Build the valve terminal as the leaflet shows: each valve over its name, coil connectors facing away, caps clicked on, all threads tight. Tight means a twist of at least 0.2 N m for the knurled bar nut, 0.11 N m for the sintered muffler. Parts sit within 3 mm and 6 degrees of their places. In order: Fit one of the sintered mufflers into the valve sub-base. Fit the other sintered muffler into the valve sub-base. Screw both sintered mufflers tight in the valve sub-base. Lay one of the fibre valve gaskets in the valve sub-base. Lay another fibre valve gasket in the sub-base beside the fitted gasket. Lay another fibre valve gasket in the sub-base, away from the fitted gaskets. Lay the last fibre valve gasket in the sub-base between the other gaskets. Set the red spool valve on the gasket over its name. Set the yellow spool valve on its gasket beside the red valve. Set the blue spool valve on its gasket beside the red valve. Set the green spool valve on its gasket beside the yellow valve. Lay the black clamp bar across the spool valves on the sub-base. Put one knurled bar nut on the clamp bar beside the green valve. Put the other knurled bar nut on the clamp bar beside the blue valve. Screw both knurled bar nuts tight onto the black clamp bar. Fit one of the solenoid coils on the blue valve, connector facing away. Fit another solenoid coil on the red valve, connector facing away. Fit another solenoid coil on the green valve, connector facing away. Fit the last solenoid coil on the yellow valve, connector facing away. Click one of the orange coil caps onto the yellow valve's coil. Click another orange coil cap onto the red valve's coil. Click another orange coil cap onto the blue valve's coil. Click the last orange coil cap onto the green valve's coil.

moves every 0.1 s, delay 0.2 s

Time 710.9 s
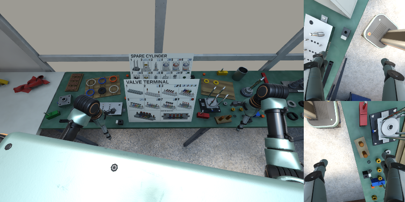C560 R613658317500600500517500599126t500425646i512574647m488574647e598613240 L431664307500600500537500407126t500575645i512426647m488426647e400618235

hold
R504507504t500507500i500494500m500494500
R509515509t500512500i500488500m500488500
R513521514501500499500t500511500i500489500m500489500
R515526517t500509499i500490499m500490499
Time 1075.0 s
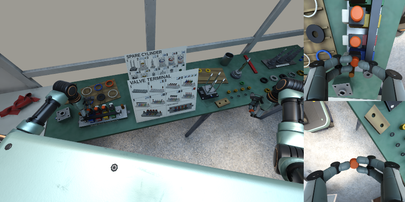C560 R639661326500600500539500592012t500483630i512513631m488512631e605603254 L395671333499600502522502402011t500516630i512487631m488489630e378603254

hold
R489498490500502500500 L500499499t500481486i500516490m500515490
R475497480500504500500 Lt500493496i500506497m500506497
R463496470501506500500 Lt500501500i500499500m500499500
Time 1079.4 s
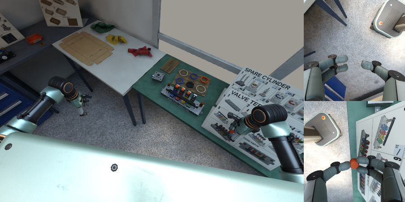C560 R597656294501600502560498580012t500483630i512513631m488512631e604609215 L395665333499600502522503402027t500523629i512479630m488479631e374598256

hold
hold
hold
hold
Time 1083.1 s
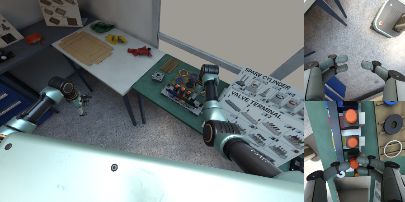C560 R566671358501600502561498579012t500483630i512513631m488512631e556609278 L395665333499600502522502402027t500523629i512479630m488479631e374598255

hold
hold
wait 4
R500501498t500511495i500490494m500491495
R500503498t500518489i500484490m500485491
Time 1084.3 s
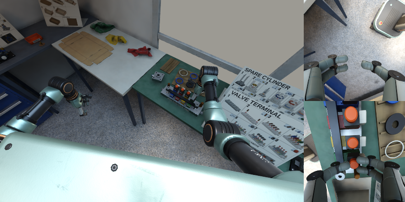C560 R566672359501600503561497579012t500483630i512512630m488511630e557609279 L395665333499600503522503402027t500523629i512479630m488479631e375598256

R501517498t500525482m500480488
R501515498
R501510498
R501505497
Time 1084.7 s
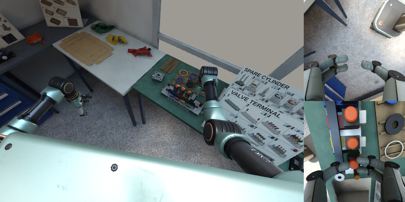C560 R567673360501600504561496579012t500483629i512512630m488511630e557609280 L396665334500600503522503402027t500523629i512479630m488479631e376599257

R501500498
R501497498
R500496498
hold
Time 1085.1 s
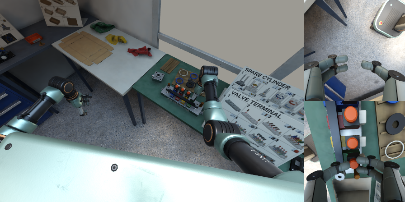C560 R566672358501600502561498579011t500483630i512512630m488511630e556609277 L395665333499600502522502402027t500523629i512479630m488479631e375598255

hold
hold
R501498498t500519486i500483490m500484490
R501499498t500507496i500494497m500494497
Rt500499500i500501500m500501500
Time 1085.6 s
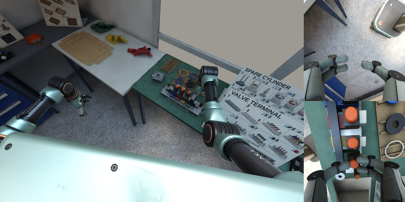C560 R566672358501600503561497579011t500484630i512513631m488511631e556610277 L395665333499600502522502402027t500523629i512479630m488479631e374598255

Rt500498500i500502500m500502500
Rt500497500i500503500m500504500
R501498499t500496500i500504500m500505500
R499488500t500493499i500508500m500509500
R496476503t500499499i500504499m500504499
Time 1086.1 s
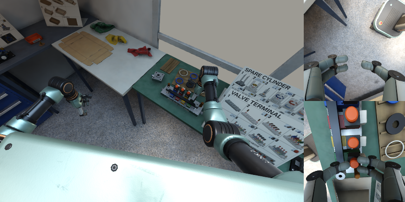C560 R566672358501600502561498579017t500481631i512515631m488514631e556610277 L395665333499600502522502402027t500523629i512479630m488479631e374598255

R489468511499500500500t500492500i500510499m500510499
R482466518498500501500t500488502i500516504m500516504
R481469519t500485509i500523516m500523516
R486478513t500483515i500518515m500519515
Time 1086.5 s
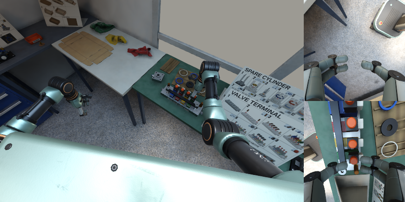C560 R562662362501600501561498579032t500474630i512523631m488523631e553605283 L395665333499600502522502402027t500523629i512479630m488479631e374598255

R493487507t500488512
Ri500503502m500504502
Ri500501501
hold
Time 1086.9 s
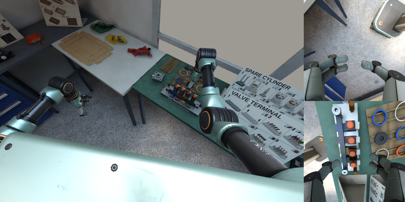C560 R558654367500600500561500579072t500455645i512545646m488545646e552600287 L395665333499600502522502402027t500523629i512479630m488479631e374598255

Rt500499499
Rt500499500
R500500499
hold
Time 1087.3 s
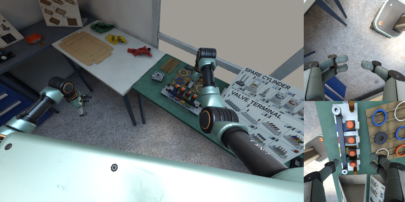C560 R557654367500600501561500579075t500454645i512545647m488546646e552600287 L395665333499600502522502402027t500523629i512479630m488479631e374598255

hold
hold
R503502484500502500500
R506505468499504500500
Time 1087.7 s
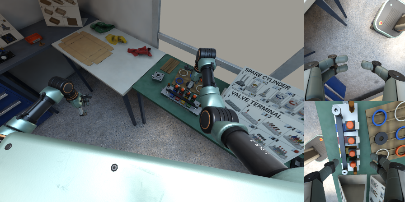C560 R557654367500600501561500579075t500453646i512545647m488546646e552600287 L395665333499600502522502402027t500523629i512479630m488479631e374598255

R509508454500507500500
R512509445500509500500
R513511439500509500500
R513510440500508500500
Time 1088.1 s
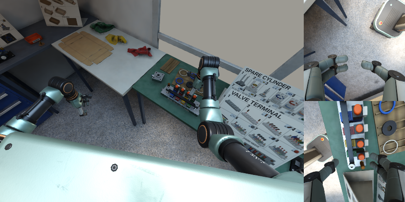C560 R561658349500600501568500573075t500453646i512545647m488546646e551614271 L395665333499600502522502402027t500523629i512479630m488479631e374598255

R514510441499506500500
R517509442
R521506444499496501500
R527503446500488501500
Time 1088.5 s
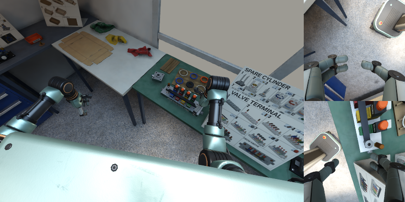C560 R567662324500600500574499567075t500453646i512545647m488546646e553625249 L395665333499600502522502402027t500523629i512479630m488479631e374598255

R533501449500480500500
R536500450499475500500
R536499454499474500500
R535498456500475500500
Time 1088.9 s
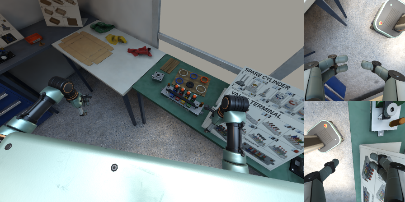C560 R579663303500600500555500584075t500453646i512545647m488546646e573626226 L395665333499600502522502402027t500523629i512479630m488479631e374598255

R530498462500478500500
R525498466500481500500
R522498470500484500500
R514494474499493501500
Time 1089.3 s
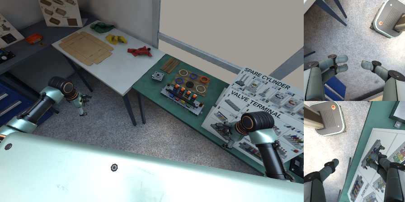C560 R592662286500600501524499597075t500453646i512545647m488546646e600610207 L395665333499600502522502402027t500523629i512479630m488479631e374598256

R498486482500513501500
R485481491500529500500
R477482502500535500500
R478487507500530500500
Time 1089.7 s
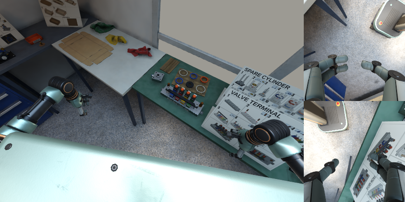C560 R592658278500600500537500593075t500453646i512545647m488546646e615593202 L395665333499600502522502402027t500523629i512479630m488479631e374598256

R486493505500517500500
hold
hold
hold
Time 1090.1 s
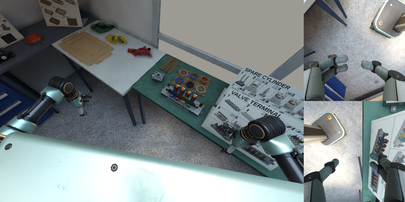C560 R586654280500600500561500579075t500453646i512545647m488546646e607604203 L395665333499600502522502402027t500523629i512479630m488479631e375598256

hold
hold
hold
hold
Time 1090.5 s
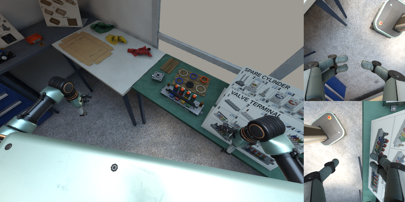C560 R586654280500600500561500579075t500453646i512545647m488546646e606604204 L395665333499600502522502402027t500523629i512479630m488479631e374598256

hold
hold
hold
hold
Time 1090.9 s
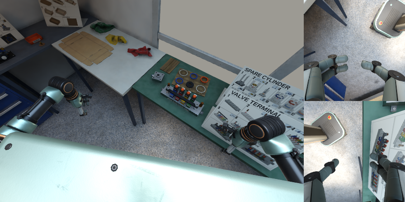C560 R586654280500600500561500579075t500453646i512545647m488546646e606604204 L395665333499600502522502402027t500523629i512479630m488479631e374598256

hold
hold
hold
hold
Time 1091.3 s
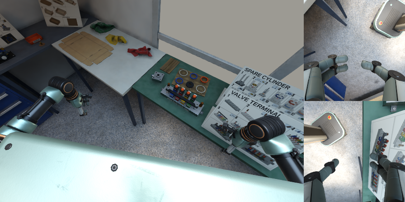C560 R586654280500600500561500579075t500453646i512545647m488546646e606604204 L395665333499600502522502402027t500523629i512479630m488479631e374598256

done
